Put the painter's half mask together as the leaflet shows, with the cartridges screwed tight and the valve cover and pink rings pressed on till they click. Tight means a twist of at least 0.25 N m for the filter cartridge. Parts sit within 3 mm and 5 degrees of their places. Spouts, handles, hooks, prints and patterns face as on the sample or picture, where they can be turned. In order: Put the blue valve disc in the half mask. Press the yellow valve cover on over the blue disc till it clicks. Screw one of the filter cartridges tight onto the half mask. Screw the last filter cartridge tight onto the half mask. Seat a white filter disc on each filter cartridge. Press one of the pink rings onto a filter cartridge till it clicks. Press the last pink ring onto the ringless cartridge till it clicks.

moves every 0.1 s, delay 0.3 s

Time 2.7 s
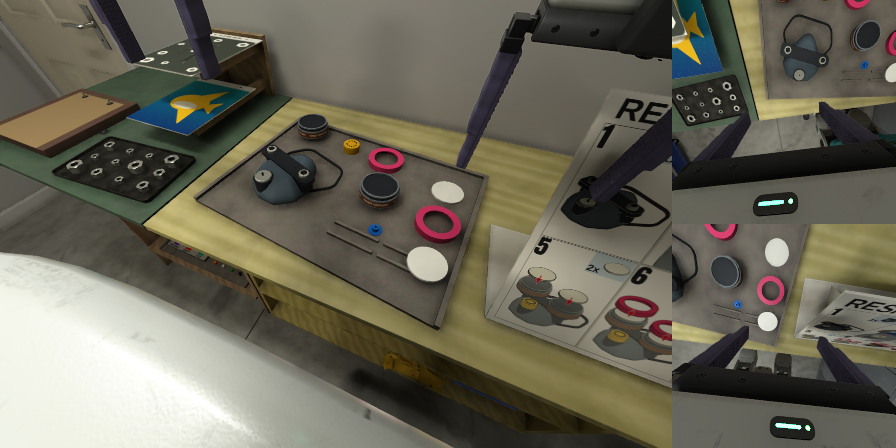C551 R553548307500600500591500459128e598494248 L442534348500600500591500460128e397484291 E524551

hold
E492499
E470497
E439493
E406489
E378486
E360484
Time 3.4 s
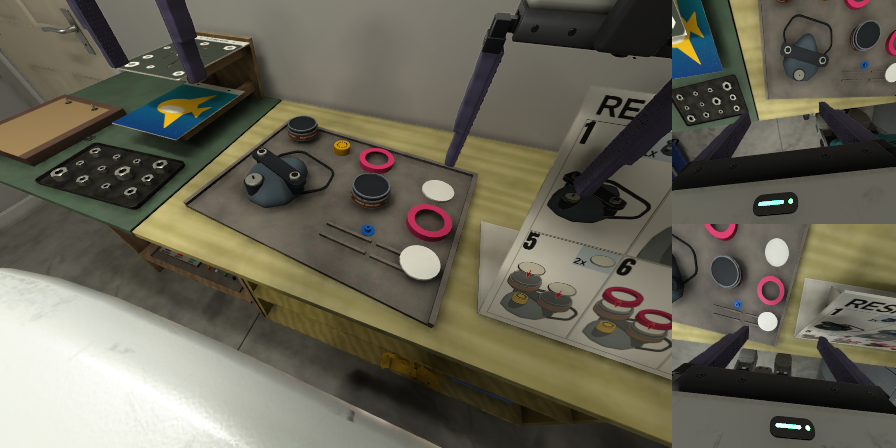C550 R548548310500600500594500466128e597494255 L435534344500600500594500466128e394484283 E520550

E354483
E359484
E376486
E403489
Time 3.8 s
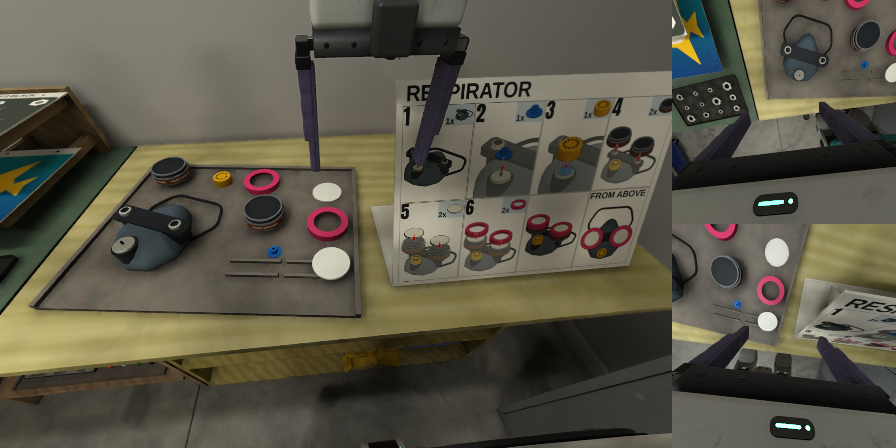C547 R502550324500600500599500517128e572495300 L387535297500600500598500517128e382486224 E490547

E438493
hold
hold
hold
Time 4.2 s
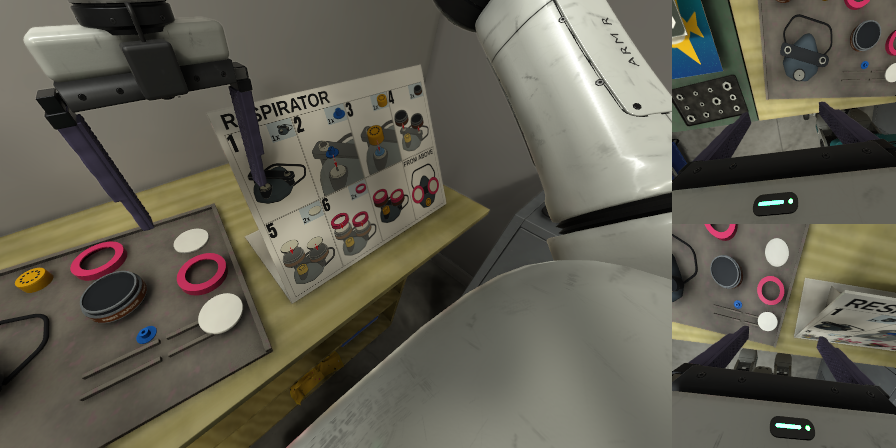C543 R453551311500600500575500566128e525496328 L369537228500600500575500566128e402487163 E458543

hold
hold
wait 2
B500500502
B500500508
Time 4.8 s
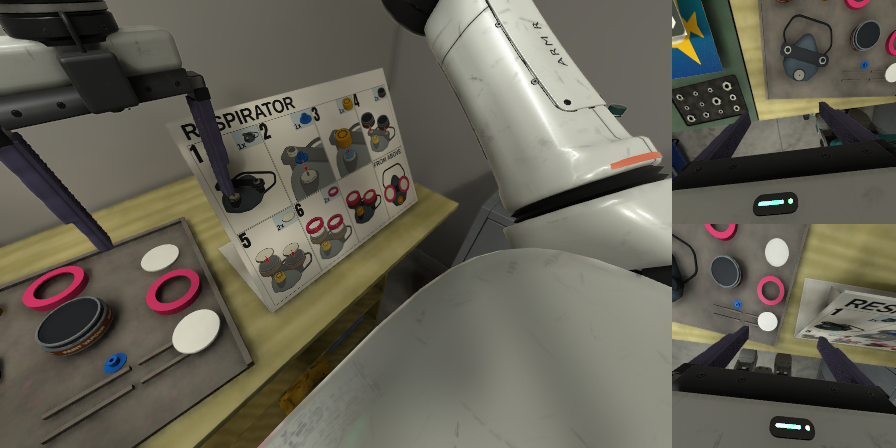C543 R449551309500600500572500569128e521496329 L369537223500600500572500569128e406487159 E456543

B500500516
B499500523
L500500499 B499500530
B499500537
R499500499 L500500499 B499500544
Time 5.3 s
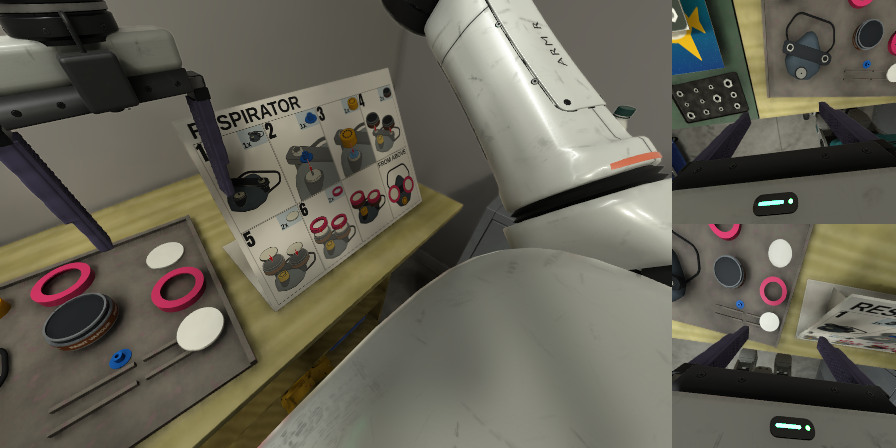C543 R449551309500600500572500569128e521496329 L369537223500600500572500569128e405487159 E456543

B499500550
B499500556
L500500499 B498500561
B498500565
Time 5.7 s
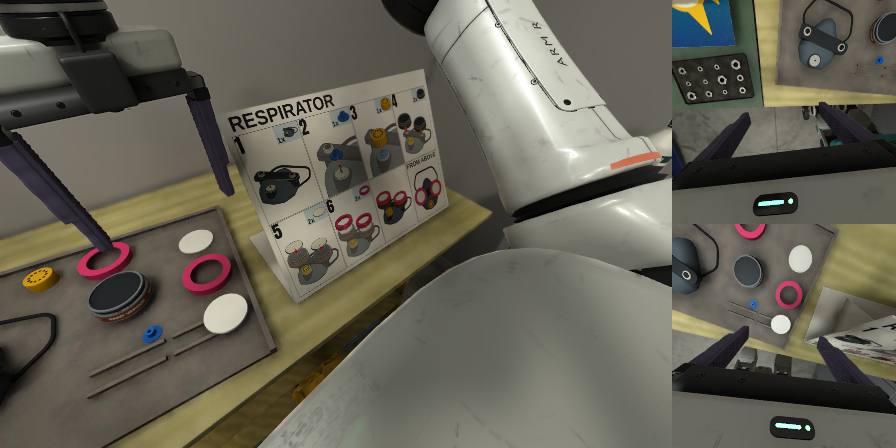C543 R449551309500600500572500569128e521496329 L369537222500600500572500569128e406487159 E456543

B498500570
B498500574
B498500577
B498500579
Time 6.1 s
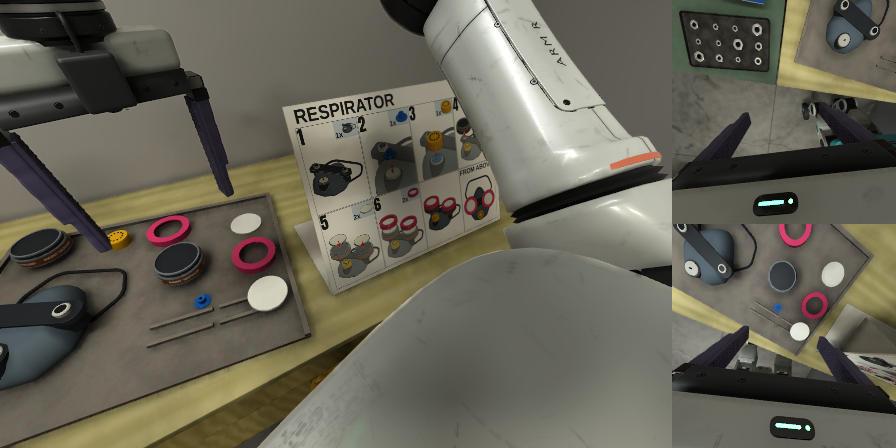C543 R449551309500600500572500569128e520496329 L369537222500600500572500569128e406487159 E456543

B498499581
B498499582
R500500500 B498500583
B498500583
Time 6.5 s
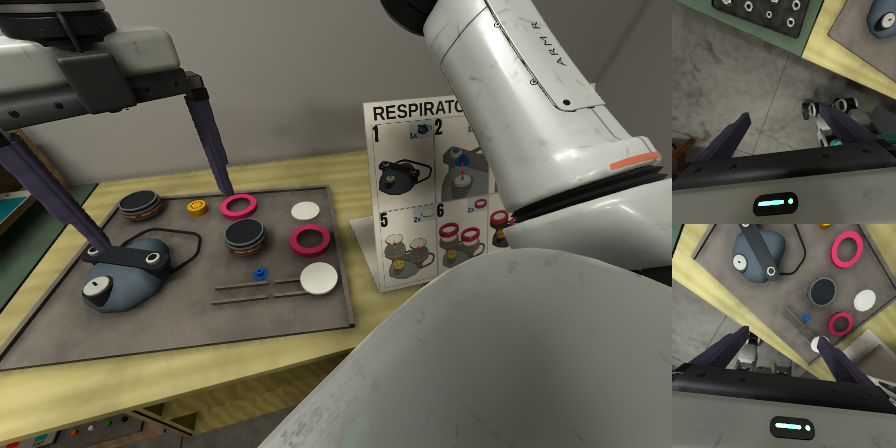C543 R449551309500600500572500569128e520496329 L369537222500600500572500569128e406487159 E456543

B498500582
B498500580
B498500578
B498500576
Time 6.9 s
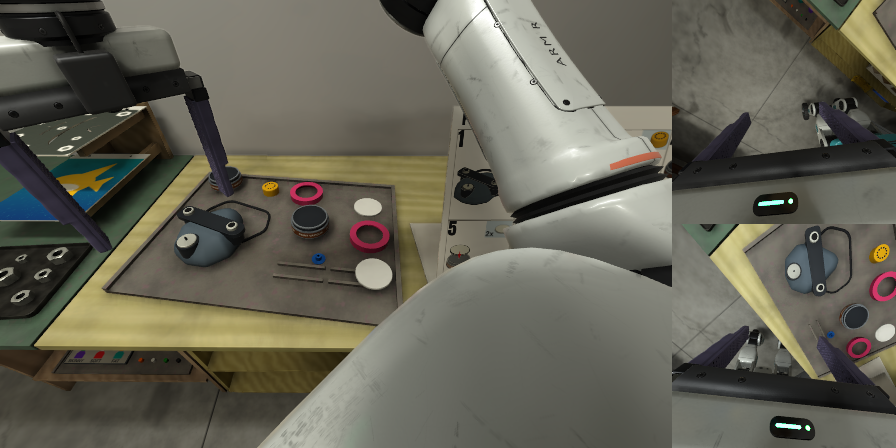C543 R449551309500600500572500569128e520496329 L369537222500600500572500569128e406487159 E456543

B498500573
B499500568
B499500563
B498500558
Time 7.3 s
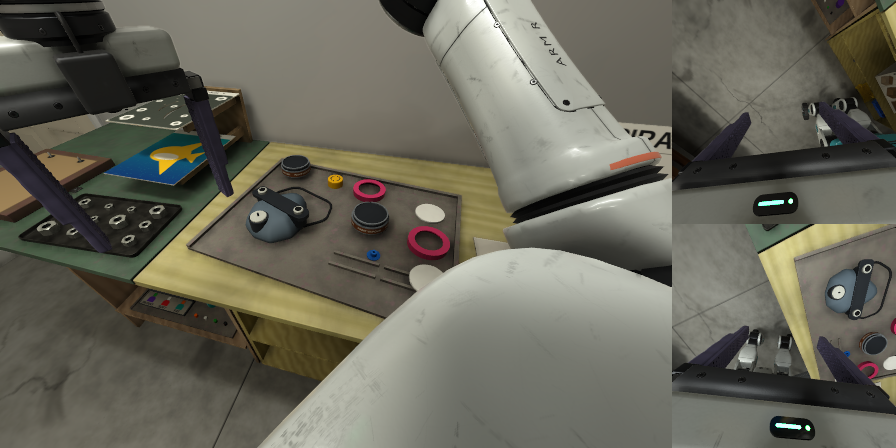C543 R449551309500600500572500569128e517496329 L369537222500600500572500569128e407487156 E456543

B498500553
B499499547
L500500501 B499499541
B499500534
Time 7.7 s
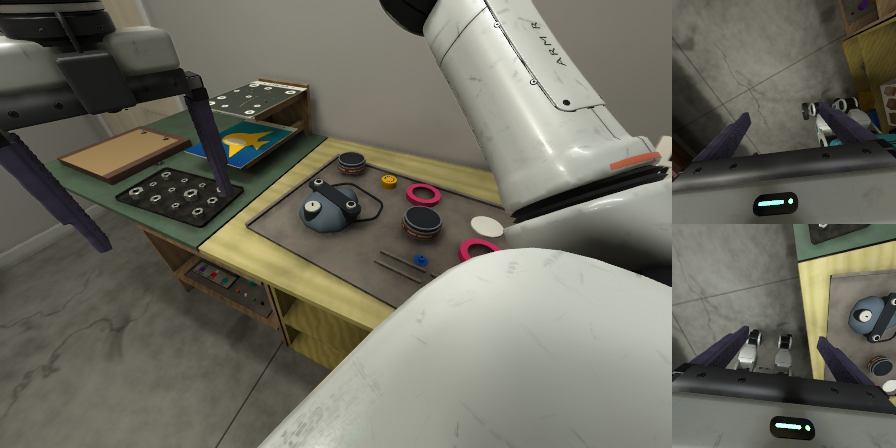C543 R449551309500600500572500569128e520496329 L369537222500600500572500569128e406487158 E456543

B500501527
R501500500 B500500520
L500500501 B500500513
L501500502
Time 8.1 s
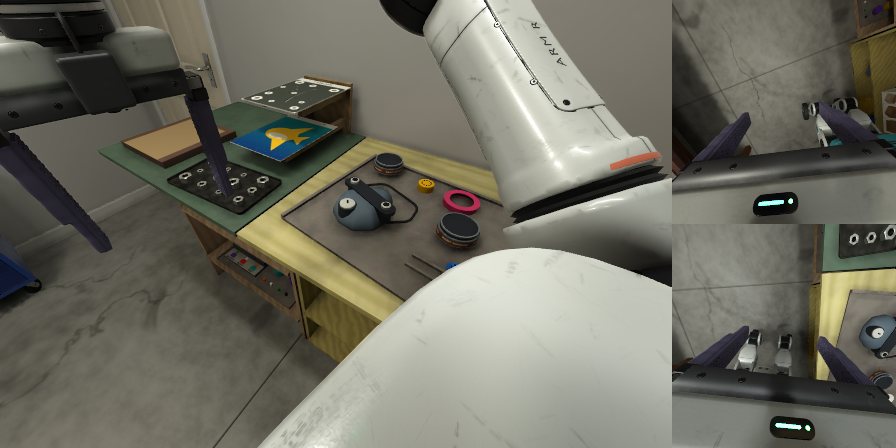C543 R449551309500600500572500569128e520496329 L369537222500600500572500569128e405487159 E456543

L500500501 B505500501
B515500500
B527500500
B539500500
